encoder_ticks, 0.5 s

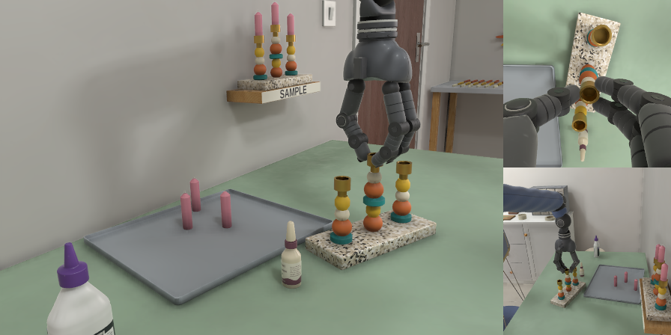R joints 132 55 -129 130 -74 16 4, 572 -337 163, -1 0 -100, -91 42 1, 16, tips 0 -20 177, 15 19 178, -15 18 178. Torso joints 473. Base. Camera 461 391 343, 40 -87 -27, -91 -41 -4
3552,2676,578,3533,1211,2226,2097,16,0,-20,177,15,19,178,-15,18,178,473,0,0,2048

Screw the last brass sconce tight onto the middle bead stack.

3540,2687,596,3534,1199,2222,2711,1,0,-15,175,15,15,176,-15,15,177,473,0,0,2048
